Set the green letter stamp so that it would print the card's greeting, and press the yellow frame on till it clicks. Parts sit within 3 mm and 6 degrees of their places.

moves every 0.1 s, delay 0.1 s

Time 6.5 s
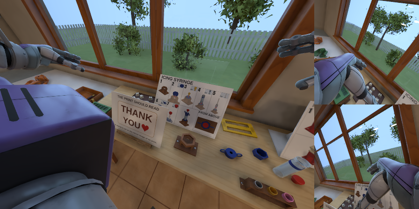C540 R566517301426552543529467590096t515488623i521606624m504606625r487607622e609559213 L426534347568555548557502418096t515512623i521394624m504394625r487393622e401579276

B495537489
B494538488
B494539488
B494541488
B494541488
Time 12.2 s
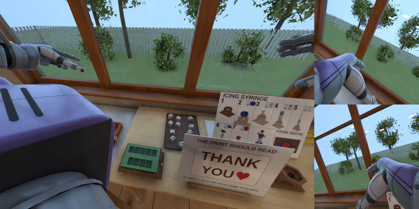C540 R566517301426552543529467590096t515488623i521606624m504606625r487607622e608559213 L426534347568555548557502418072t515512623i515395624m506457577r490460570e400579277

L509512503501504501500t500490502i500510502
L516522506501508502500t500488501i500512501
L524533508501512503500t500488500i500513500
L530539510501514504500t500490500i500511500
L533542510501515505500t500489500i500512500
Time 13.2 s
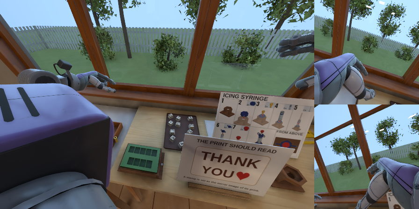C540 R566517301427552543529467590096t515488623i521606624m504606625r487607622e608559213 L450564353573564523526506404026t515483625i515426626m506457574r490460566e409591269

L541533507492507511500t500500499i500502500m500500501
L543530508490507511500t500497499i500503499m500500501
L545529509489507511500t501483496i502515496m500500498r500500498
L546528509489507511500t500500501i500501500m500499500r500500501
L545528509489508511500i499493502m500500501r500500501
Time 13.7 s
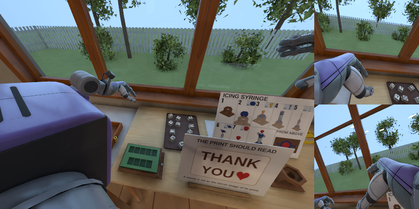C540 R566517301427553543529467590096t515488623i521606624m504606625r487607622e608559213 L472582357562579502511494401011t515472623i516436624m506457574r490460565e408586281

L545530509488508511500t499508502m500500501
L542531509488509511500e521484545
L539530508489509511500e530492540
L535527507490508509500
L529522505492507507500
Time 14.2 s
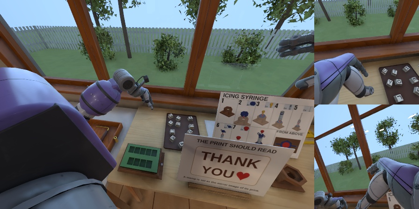C540 R566517301427553543529467590096t515488623i521606624m504606625r487607622e608559213 L493598360543587477499475403018t515476625i515430626m506456574r490460566e416577304

L520516504495505505500
L512509502498503503500
L505504501
hold
hold
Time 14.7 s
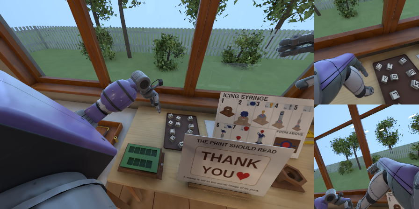C540 R566517301427552543529467590096t515488623i521606624m504606625r487607622e608559213 L502605361533588466494466406018t515476625i515430626m506456574r490460566e427579311

L500500500
L502498500500501500500
L506492499502502500500
L514495497505505499500
L525509494508508499500
L532521492511511499500
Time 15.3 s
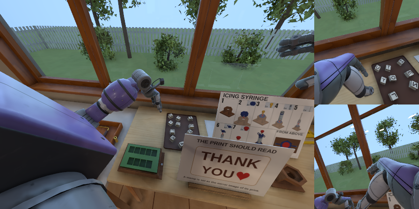C540 R566517301426552543529467590096t515488623i521606624m504606625r487607622e608559213 L505603361533589468491470405018t515476625i515430626m506456574r490460566e428579312

L534522491512512499500
L531520491512512500500
L530518492512512500500
L528514492512512500500
L524508492511511500500
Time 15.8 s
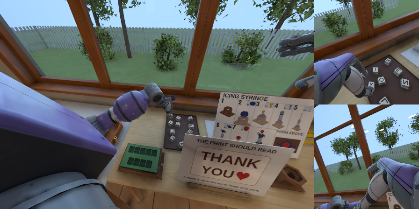C540 R566517301426552543529467590096t515488623i521606624m504606625r487607622e608559213 L521613357528594480471489405018t515476625i515430626m506457574r490460566e435585309

L516506493508507501500
L508509496505504500500
L503511498
hold
L500502500
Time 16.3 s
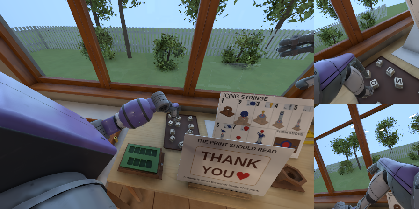C540 R566517301426552543529467590096t515488623i521606624m504606625r487607622e608559213 L528618354525596489460500408018t515476625i515430626m506457574r490460566e438588307

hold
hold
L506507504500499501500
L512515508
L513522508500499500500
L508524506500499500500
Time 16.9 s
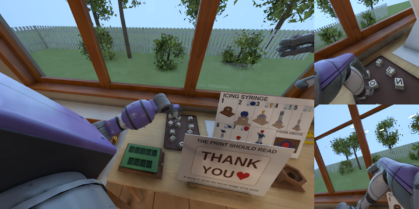C540 R566517301426552543529467590096t515488623i521606624m504606625r487607622e608559213 L530622356525596489461500408018t515476625i515430626m506457574r490460566e441589307

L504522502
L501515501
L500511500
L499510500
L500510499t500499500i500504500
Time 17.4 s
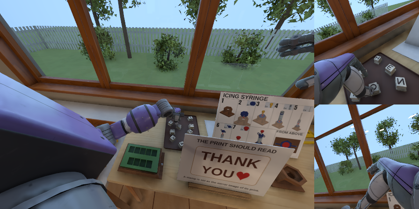C540 R566517301427552543529467590096t515488623i521606624m504606625r487607622e608559213 L533630358525596489461500408019t516477624i515430626m506457574r490460566e444592306

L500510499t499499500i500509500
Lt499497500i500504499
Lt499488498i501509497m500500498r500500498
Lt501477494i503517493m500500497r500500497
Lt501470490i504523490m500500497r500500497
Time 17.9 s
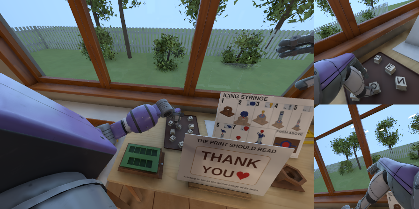C540 R566517302426552543529467590096t515488623i521606624m504606625r487607622e608559214 L533630358525596489461499408013t517475624i516438624m506456574r490460566e444592306

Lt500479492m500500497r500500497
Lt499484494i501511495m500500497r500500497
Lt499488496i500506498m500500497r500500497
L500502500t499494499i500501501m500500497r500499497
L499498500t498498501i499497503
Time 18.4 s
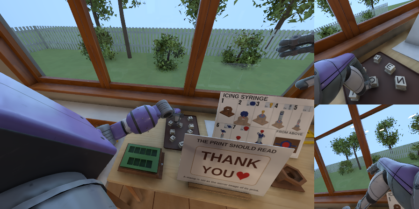C540 R566517301426552543529467590096t515488623i521606624m504606625r487607622e608559213 L533631358526596489461500408000t518461621i518451619m506456568r490460560e444592305

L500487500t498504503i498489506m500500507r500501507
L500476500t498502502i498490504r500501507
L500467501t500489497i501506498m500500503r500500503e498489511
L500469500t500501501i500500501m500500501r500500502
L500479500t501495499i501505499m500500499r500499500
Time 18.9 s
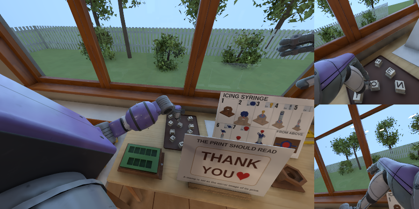C540 R566517301426552543529467590096t515488623i521606624m504606625r487607622e608559213 L533623357525596489462500408000t515461623i516444624m506457573r490460565e443590308

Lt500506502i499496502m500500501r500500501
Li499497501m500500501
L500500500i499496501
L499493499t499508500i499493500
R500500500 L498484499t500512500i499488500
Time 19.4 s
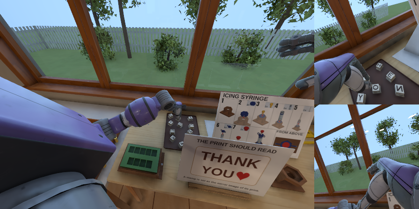C540 R566517301426552543529467590096t515488623i521606624m504606625r487607622e608559213 L533618357525596489462500408000t515464624i516442626m507457574r490460566e443588309

L493488495t500511500
L486503490
L486513490
L492515495i500499500
L498512499
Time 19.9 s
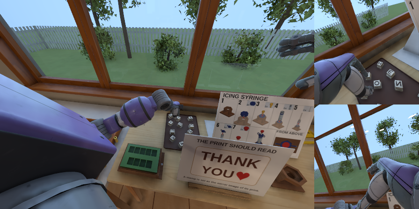C540 R566517301426552543529467590096t515488623i521606624m504606625r487607622e608559213 L528616354525596490462500408018t515476624i515430626m507457574r490460566e439588308

hold
hold
hold
L501501501499503497500
L503502502498507495500
